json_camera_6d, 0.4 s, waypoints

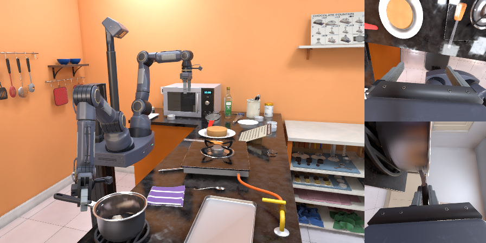R -320 272 872, 31 29 -91, 12 -96 -26, 14. L 33 -203 1758, 1 97 24, -24 23 -94, 110. Base. Camera 1430, -1 -97 -24
{"right": {"position": [-0.320, 0.272, 0.872], "rotation": [0.944, 0.028, 0.330, 0.119, -0.958, -0.261], "gripper": 0.014}, "left": {"position": [0.033, -0.203, 1.758], "rotation": [0.972, 0.043, -0.232, -0.235, 0.235, -0.943], "gripper": 0.110}, "base": [0.000, 0.000, 0.000]}

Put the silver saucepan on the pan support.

{"right": {"position": [-0.317, 0.251, 0.868], "rotation": [0.941, 0.039, 0.337, 0.133, -0.956, -0.262], "gripper": 0.000}, "left": {"position": [0.033, -0.202, 1.757], "rotation": [0.972, 0.043, -0.232, -0.235, 0.234, -0.943], "gripper": 0.110}, "base": [0.000, 0.000, 0.000]}
